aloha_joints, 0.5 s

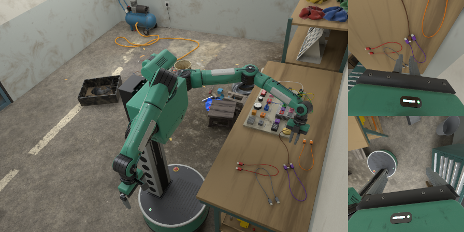R joints 153 -10 102 123 32 64 89, 261 -539 419, 0 0 -100, 0 -100 0, 110. L joints 92 30 -101 54 117 -77 104, 766 229 184, -4 -35 -94, 99 -11 0, 18. Torso joints 682. Base. Camera 832 -966 1471, -43 59 -68, 87 49 -12
[1.601, 0.520, -1.769, 0.948, 2.048, -1.341, 1.812, 0.16, 2.673, -0.180, 1.788, 2.155, 0.558, 1.121, 1.549, 1.00, 0.682, 0.000, 0.000, 0.000]

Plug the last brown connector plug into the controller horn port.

[1.266, 0.547, -1.561, 0.809, 2.321, -1.093, 1.633, 0.16, 2.673, -0.179, 1.787, 2.154, 0.557, 1.121, 1.549, 1.00, 0.682, 0.000, 0.000, 0.000]
